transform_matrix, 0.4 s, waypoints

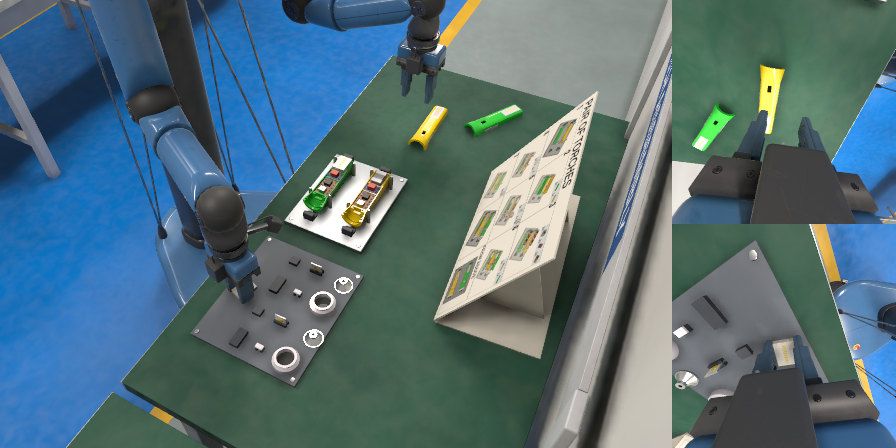R 416 -376 13, 0 0 -100, -98 22 0, 28. L 455 223 101, 0 0 -100, -100 -9 0, 46. Base. Camera 943 -802 940, -38 54 -75, 83 56 -2
right matrix: -0.216 -0.976 0.001 0.416 -0.976 0.216 0.001 -0.376 -0.001 -0.001 -1.000 0.013; gripper: 0.028
left matrix: 0.089 -0.996 -0.002 0.455 -0.996 -0.089 -0.001 0.223 0.001 0.003 -1.000 0.101; gripper: 0.046
base: 0.000 0.000 0.000

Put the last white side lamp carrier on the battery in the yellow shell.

right matrix: -0.216 -0.976 0.002 0.416 -0.976 0.216 0.001 -0.376 -0.002 -0.001 -1.000 0.026; gripper: 0.022
left matrix: 0.088 -0.996 -0.003 0.455 -0.996 -0.088 -0.002 0.223 0.002 0.003 -1.000 0.101
